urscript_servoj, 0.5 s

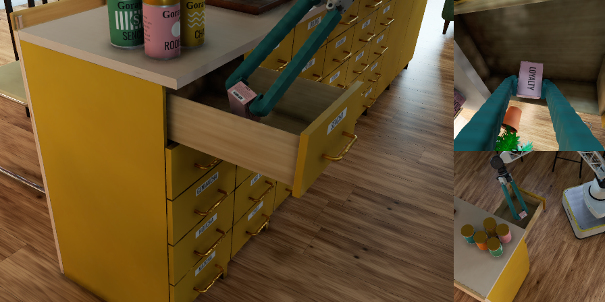R joints 5 27 86 40 83 41, 854 199 119, -15 65 -74, -86 -45 -23, 59. Torso joints 95. Camera -87 478 575, 83 -21 -53, -22 -98 4
servoj([0.0808, 0.4781, 1.5061, 0.7014, 1.4538, 0.7238])
rq_move(176)
set_torso([0.095])

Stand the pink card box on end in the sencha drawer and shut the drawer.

servoj([0.1521, 0.5718, 1.5154, 0.8897, 1.6020, 0.8392])
rq_move(189)
